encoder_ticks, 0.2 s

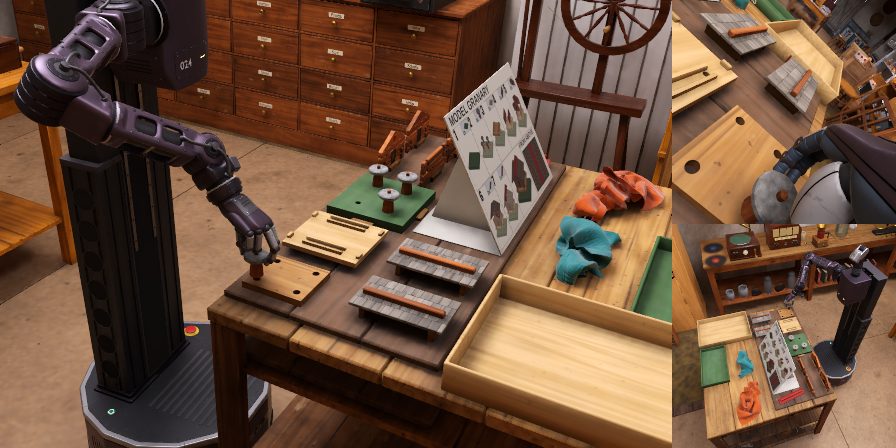R joints 88 76 -124 122 26 -47 83, 426 -294 86, 0 0 -100, 100 -9 0, 39, tips 13 13 104, 20 65 105, 5 65 105, -8 34 53, -17 33 48. Torso joints 750. Base. Camera 977 -1270 778, -33 81 -49, 92 39 3
3052,2908,637,3432,2339,1512,2998,39,13,13,104,20,65,105,5,65,105,-8,34,53,-17,33,48,750,0,0,2048

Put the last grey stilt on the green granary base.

3090,2901,661,3476,2397,1453,2975,24,14,34,100,19,52,103,5,52,101,-8,34,51,-17,33,47,750,0,0,2048
